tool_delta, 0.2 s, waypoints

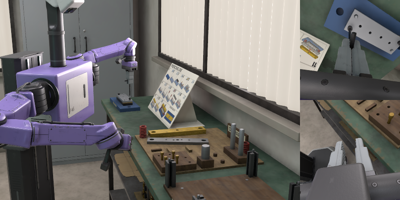R -91 506 1300, 22 50 84, 97 0 -25, 22. L -121 461 2229, 0 100 0, -60 0 80, 5. Base. Camera 1404, 0 25 97, 100 0 0

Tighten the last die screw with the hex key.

R500500500 L500500504500500485495 B500500500
